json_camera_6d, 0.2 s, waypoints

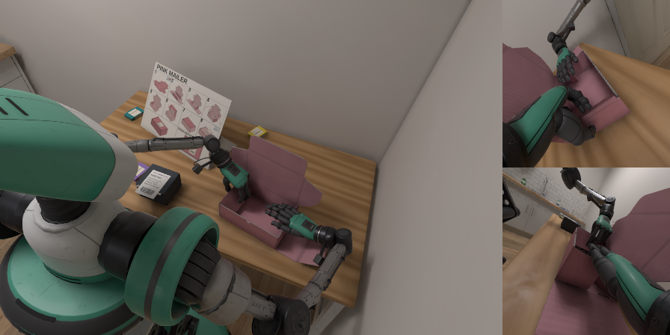R 109 232 1048, -50 42 76, -62 -78 2, 28, tips 50 106 74, 27 143 97, 5 153 102, -18 145 97, -40 123 85. L -56 104 1095, -2 69 73, -84 -41 36, 33, tips 14 -22 124, 24 -70 125, 7 -70 124, -10 -41 62, -22 -40 56. Base. Camera 937, 6 -67 -74
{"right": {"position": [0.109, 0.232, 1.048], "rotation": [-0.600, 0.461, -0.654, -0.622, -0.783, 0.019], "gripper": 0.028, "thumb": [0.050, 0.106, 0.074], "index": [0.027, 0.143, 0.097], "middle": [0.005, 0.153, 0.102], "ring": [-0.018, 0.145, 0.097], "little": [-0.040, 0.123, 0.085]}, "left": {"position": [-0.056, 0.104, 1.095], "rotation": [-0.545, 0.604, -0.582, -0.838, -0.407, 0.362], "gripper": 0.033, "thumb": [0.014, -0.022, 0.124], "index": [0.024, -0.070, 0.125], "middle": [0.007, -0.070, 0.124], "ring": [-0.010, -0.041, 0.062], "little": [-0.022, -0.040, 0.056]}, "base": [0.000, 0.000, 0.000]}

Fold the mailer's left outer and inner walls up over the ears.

{"right": {"position": [0.106, 0.242, 1.056], "rotation": [-0.592, 0.427, -0.683, -0.619, -0.784, 0.046], "gripper": 0.028, "thumb": [0.051, 0.105, 0.075], "index": [0.027, 0.143, 0.097], "middle": [0.005, 0.153, 0.102], "ring": [-0.017, 0.145, 0.097], "little": [-0.040, 0.117, 0.091]}, "left": {"position": [-0.055, 0.109, 1.100], "rotation": [-0.545, 0.600, -0.585, -0.823, -0.517, 0.236], "gripper": 0.014, "thumb": [0.015, -0.033, 0.122], "index": [0.024, -0.065, 0.124], "middle": [0.007, -0.068, 0.124], "ring": [-0.010, -0.041, 0.061], "little": [-0.021, -0.040, 0.056]}, "base": [0.000, 0.000, 0.000]}
